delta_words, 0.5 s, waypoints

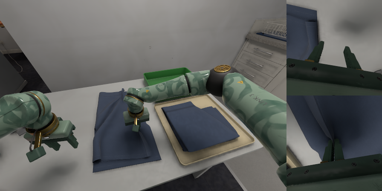R -31 508 316, 0 100 0, -97 0 -26, 4. L -284 414 185, 0 100 1, -99 0 -13, 54. Base. Head -15 42. Camera 526, 0 67 74, 100 0 0

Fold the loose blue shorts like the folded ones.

R right 1 up 7 away 1 tipaway 0 open 2 L right 1 tipaway 0 B500500499 E499500
